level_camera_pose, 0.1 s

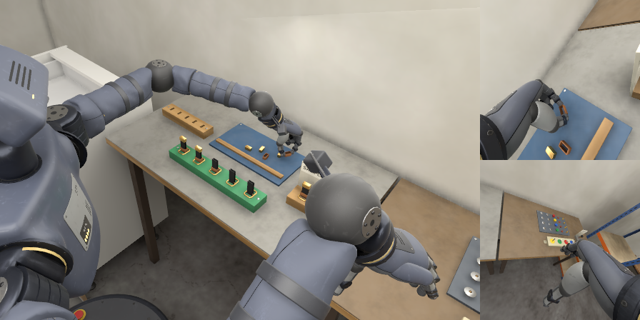R 210 470 280, 0 100 0, 98 0 22, 96, tips 15 -12 123, 21 106 124, 4 106 125, -13 107 122, -28 104 102. L 181 759 911, 0 100 0, -93 0 -38, 8, tips 15 -30 124, 15 -64 125, 7 -44 70, -10 -40 62, -21 -40 56. Base. Camera 802, 2 66 75, 100 -3 0
R552617320500600500598500522096t500500500i500500500m500500500r500500500l500500500 L545690478500600500407500462008t500500500i500500500m500500500r500500500l500500500 B500500500

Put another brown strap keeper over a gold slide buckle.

L540678474500600499403500475000t501490497i501509498m500500497r500500498l500500499
